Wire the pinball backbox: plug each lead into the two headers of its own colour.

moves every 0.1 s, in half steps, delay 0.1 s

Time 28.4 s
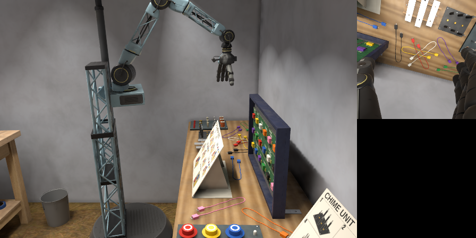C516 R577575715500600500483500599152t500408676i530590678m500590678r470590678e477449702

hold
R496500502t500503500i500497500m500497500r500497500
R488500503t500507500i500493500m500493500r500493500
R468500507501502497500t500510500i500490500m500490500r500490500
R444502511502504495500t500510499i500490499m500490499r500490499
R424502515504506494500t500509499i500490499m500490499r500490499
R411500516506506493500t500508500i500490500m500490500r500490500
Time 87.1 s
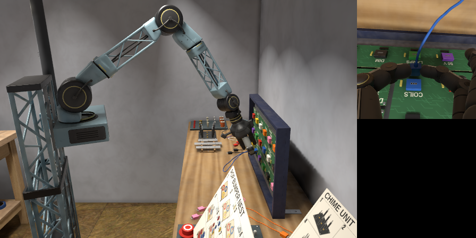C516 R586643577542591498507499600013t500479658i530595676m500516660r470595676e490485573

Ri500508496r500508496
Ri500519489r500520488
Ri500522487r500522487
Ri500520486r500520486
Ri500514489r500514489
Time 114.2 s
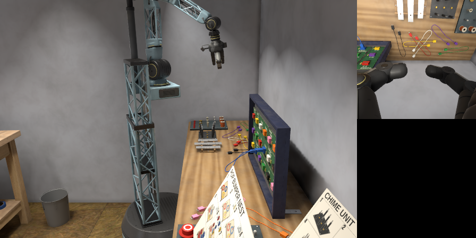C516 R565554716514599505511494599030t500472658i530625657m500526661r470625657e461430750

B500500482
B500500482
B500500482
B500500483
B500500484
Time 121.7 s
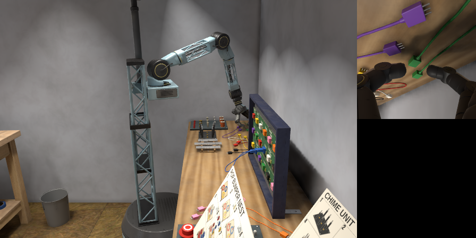C516 R629680795527590467585493552034t500470658i530625657m500528661r470625657e575513783

hold
hold
R505506496
R509514490
R513522484
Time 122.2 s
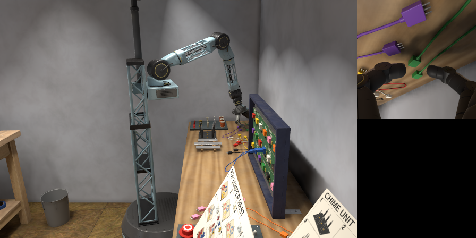C516 R630682794527590467585493552034t500470658i530625657m500528661r470625657e575514783

R514524481
R509522485
R505520491e510520492
R503516497e508516492
R503512497e505510496
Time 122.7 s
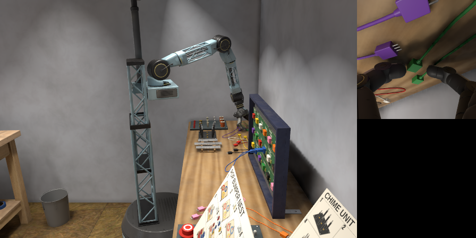C516 R632687791527590467585494552034t500470658i530625657m500528661r470625657e578519781

Re501504502
hold
hold
Rt500504500m500496500
Rt500506500m500494500
hold
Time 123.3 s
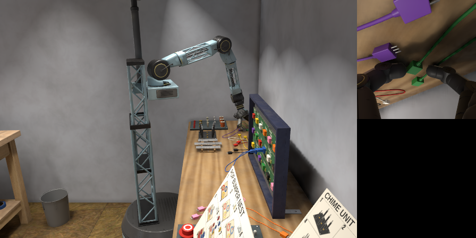C516 R632688790527590467585493552029t500473658i530625657m500525661r470625657e578520781

Rt500504500m500494500
Rm500494500
Rt500502500m500494500
Rt500503499m500494499
Rt500500499i500499501m500498498
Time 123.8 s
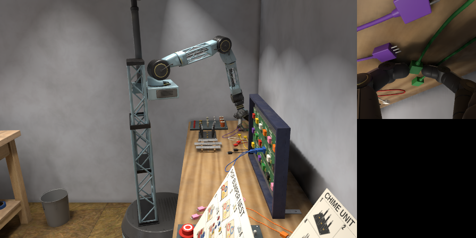C516 R632688790527590467585493552018t500476659i530625657m500518661r470625657e578520781

Rt500502498i500495504m500496497r500496503
Ri500493506r500492507
Rt500504498i500493506m500495498r500492507
Ri500492506m500496499r500492506
Rt500503499i500492506r500493505
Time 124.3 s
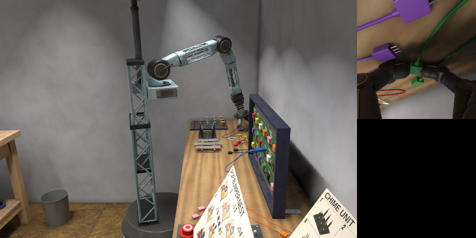C516 R632688791528590467585493552017t500477658i530620661m500517659r470616664e578520781

Ri500492506m500496499
Rt500503499i500492506r500493504
R499500498499500503500t500506498m500492497
R499498498t500509496i500492506m500487493r500494504
R499492498t500510495m500485492r500492504
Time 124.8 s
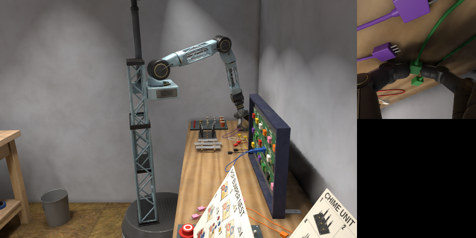C516 R632687791528591468585493552015t500478658i530616664m500516660r470607670e578519781

R499480498t500511495i500492506m500484492r500492504
R499466498i500492505
R501450497i500493505r500494503
R500436496i500495503
R499422492i500495503r500496502
